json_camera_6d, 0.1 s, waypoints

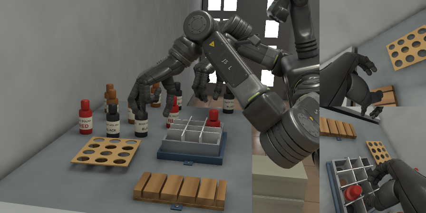R 148 -30 1228, -3 97 22, -85 9 -51, 28, tips 15 25 124, 24 67 126, 6 67 125, -10 43 56, -22 41 51. L -15 12 978, -2 97 26, 100 1 5, 44, tips 15 -17 124, 24 -77 126, 6 -77 125, -10 -40 66, -21 -39 59. Base. Camera 1243, 2 -97 -26
{"right": {"position": [0.148, -0.030, 1.228], "rotation": [0.519, 0.205, -0.830, -0.855, 0.094, -0.511], "gripper": 0.028, "thumb": [0.015, 0.025, 0.124], "index": [0.024, 0.067, 0.126], "middle": [0.006, 0.067, 0.125], "ring": [-0.010, 0.043, 0.056], "little": [-0.022, 0.041, 0.051]}, "left": {"position": [-0.015, 0.012, 0.978], "rotation": [-0.050, -0.257, 0.965, 0.998, 0.008, 0.054], "gripper": 0.044, "thumb": [0.015, -0.017, 0.124], "index": [0.024, -0.077, 0.126], "middle": [0.006, -0.077, 0.125], "ring": [-0.010, -0.040, 0.066], "little": [-0.021, -0.039, 0.059]}, "base": [0.000, 0.000, 0.000]}

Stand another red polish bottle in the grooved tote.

{"right": {"position": [0.062, -0.056, 1.314], "rotation": [0.350, 0.231, -0.908, -0.937, 0.062, -0.345], "gripper": 0.044, "thumb": [0.015, 0.017, 0.124], "index": [0.024, 0.076, 0.126], "middle": [0.006, 0.076, 0.125], "ring": [-0.010, 0.041, 0.064], "little": [-0.021, 0.039, 0.056]}, "left": {"position": [0.003, -0.011, 1.103], "rotation": [0.266, -0.242, 0.933, 0.964, 0.085, -0.252], "gripper": 0.044, "thumb": [0.015, -0.017, 0.124], "index": [0.024, -0.077, 0.126], "middle": [0.006, -0.077, 0.125], "ring": [-0.010, -0.040, 0.065], "little": [-0.021, -0.039, 0.059]}, "base": [0.000, -0.001, 0.000]}
